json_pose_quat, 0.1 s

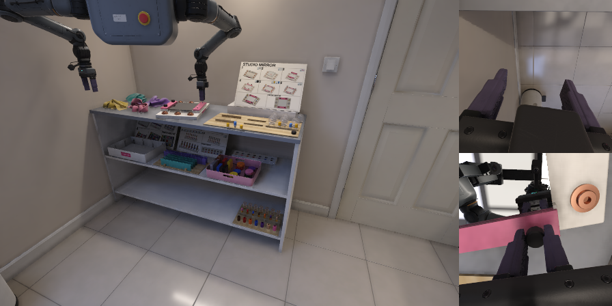R 470 -215 902, -1 0 -100, 99 -17 -1, 25. L 301 450 991, 0 0 -100, -53 -85 0, 76. Base. Camera -1108 -375 1239, 90 -2 -44, -2 -100 1
{"right": {"position": [0.470, -0.215, 0.902], "rotation": [0.001, -0.764, -0.645, 0.003], "gripper": 0.025}, "left": {"position": [0.301, 0.450, 0.991], "rotation": [0.001, -0.961, 0.277, 0.000], "gripper": 0.076}, "base": [0.000, 0.000, 0.000]}

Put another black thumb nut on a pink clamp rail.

{"right": {"position": [0.470, -0.215, 0.891], "rotation": [0.001, -0.786, -0.618, -0.001], "gripper": 0.000}}
